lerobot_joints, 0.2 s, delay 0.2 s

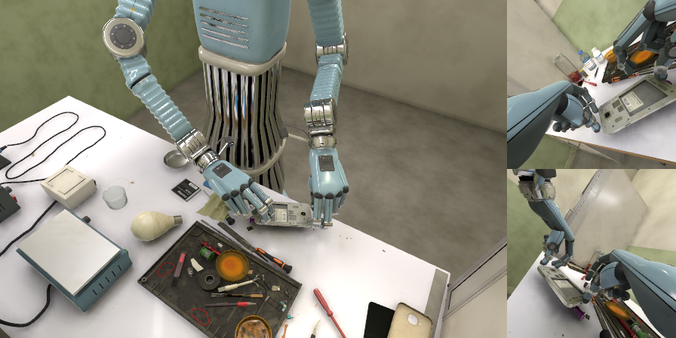R joints 58 5 -110 62 -92 -32 172, 374 280 58, 3 52 -86, 35 80 49, 33, tips 17 65 127, 25 115 127, 6 115 127, -9 63 72, -20 61 63. L joints -31 8 12 120 -6 -46 28, 291 398 44, 0 1 -100, -82 -58 -1, 23, tips 16 -69 127, 26 -109 127, 7 -109 127, -9 -63 71, -21 -60 63. Torso joints 482. Camera 771 489 679, -60 -34 -72, -52 86 2
{"right_j1.pos": 57.6, "right_j2.pos": 5.3, "right_j3.pos": -110.3, "right_j4.pos": 62.2, "right_j5.pos": -91.9, "right_j6.pos": -31.7, "right_j7.pos": 171.6, "right_grip.pos": 31, "right_thumb_x.pos": 16.6, "right_thumb_y.pos": 64.8, "right_thumb_z.pos": 126.6, "right_index_x.pos": 25.4, "right_index_y.pos": 114.5, "right_index_z.pos": 127.2, "right_middle_x.pos": 6.4, "right_middle_y.pos": 115.0, "right_middle_z.pos": 127.3, "right_ring_x.pos": -9.2, "right_ring_y.pos": 63.1, "right_ring_z.pos": 71.5, "right_little_x.pos": -20.5, "right_little_y.pos": 60.7, "right_little_z.pos": 62.8, "left_j1.pos": -31.1, "left_j2.pos": 8.2, "left_j3.pos": 12.4, "left_j4.pos": 120.4, "left_j5.pos": -5.6, "left_j6.pos": -46.2, "left_j7.pos": 28.4, "left_grip.pos": 22, "left_thumb_x.pos": 15.8, "left_thumb_y.pos": -69.4, "left_thumb_z.pos": 127.4, "left_index_x.pos": 26.0, "left_index_y.pos": -109.4, "left_index_z.pos": 127.0, "left_middle_x.pos": 7.1, "left_middle_y.pos": -109.2, "left_middle_z.pos": 127.2, "left_ring_x.pos": -9.2, "left_ring_y.pos": -62.9, "left_ring_z.pos": 71.4, "left_little_x.pos": -20.5, "left_little_y.pos": -60.4, "left_little_z.pos": 62.6, "t1.pos": 482.1}

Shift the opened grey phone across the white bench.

{"right_j1.pos": 54.6, "right_j2.pos": 7.6, "right_j3.pos": -108.1, "right_j4.pos": 68.1, "right_j5.pos": -87.6, "right_j6.pos": -31.6, "right_j7.pos": 162.4, "right_grip.pos": 27, "right_thumb_x.pos": 18.6, "right_thumb_y.pos": 68.9, "right_thumb_z.pos": 126.5, "right_index_x.pos": 25.2, "right_index_y.pos": 114.6, "right_index_z.pos": 127.4, "right_middle_x.pos": 6.4, "right_middle_y.pos": 115.1, "right_middle_z.pos": 127.4, "right_ring_x.pos": -9.3, "right_ring_y.pos": 63.2, "right_ring_z.pos": 71.7, "right_little_x.pos": -19.8, "right_little_y.pos": 60.8, "right_little_z.pos": 61.9, "left_j1.pos": -35.3, "left_j2.pos": 4.5, "left_j3.pos": 8.5, "left_j4.pos": 123.9, "left_j5.pos": -15.1, "left_j6.pos": -47.5, "left_j7.pos": 37.6, "left_grip.pos": 21, "left_thumb_x.pos": 15.7, "left_thumb_y.pos": -69.4, "left_thumb_z.pos": 127.4, "left_index_x.pos": 26.6, "left_index_y.pos": -107.4, "left_index_z.pos": 127.0, "left_middle_x.pos": 7.3, "left_middle_y.pos": -109.0, "left_middle_z.pos": 127.3, "left_ring_x.pos": -9.5, "left_ring_y.pos": -63.1, "left_ring_z.pos": 72.3, "left_little_x.pos": -19.7, "left_little_y.pos": -60.4, "left_little_z.pos": 62.4, "t1.pos": 481.8}
